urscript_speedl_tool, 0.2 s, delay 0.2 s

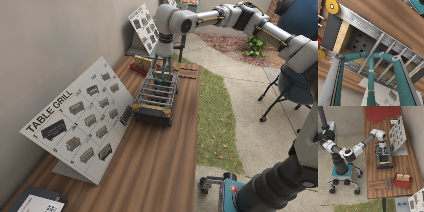R 24 470 659, -5 100 1, -20 0 -98, 5, tips 0 -15 200, 5 4 199, -5 4 199. Base. Camera 1462, 2 70 71, 100 -3 0

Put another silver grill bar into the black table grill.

speedl(in_tool([0.000, -0.003, 0.004, 0.01, 0.05, 0.00]), a=5)
rq_move(255)
set_thumb([0.000, 0.000, 0.000])
set_index([0.000, 0.000, 0.000])
set_middle([0.000, 0.000, 0.000])
set_base([0.000, 0.000, 0.00])
